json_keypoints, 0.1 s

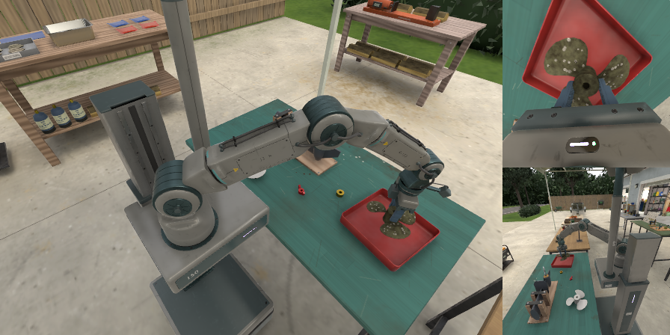R 413 561 868, 1 0 -100, 54 -84 1, 46. Base. Camera 495 -120 1590, -55 45 -71, 64 76 -1
{"arm": {"points": [412.2, 561.5, 988.4, 395.3, 588.7, 868.2, 430.5, 533.3, 868.6]}, "base": [0.0, 0.0, 0.000]}

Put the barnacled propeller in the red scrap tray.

{"arm": {"points": [412.1, 560.7, 991.1, 398.1, 583.7, 870.9, 427.9, 536.8, 871.3]}}
